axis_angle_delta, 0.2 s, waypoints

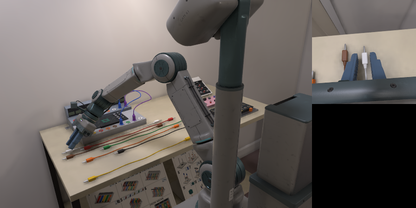R 556 345 34, 0 71 -70, 100 0 0, 22. Base. Camera -393 517 570, 78 -49 -39, -55 -84 -5

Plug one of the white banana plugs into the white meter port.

position: 0.0 0.3 -1.3; rotation: -0.29 -0.87 -0.39 0.1
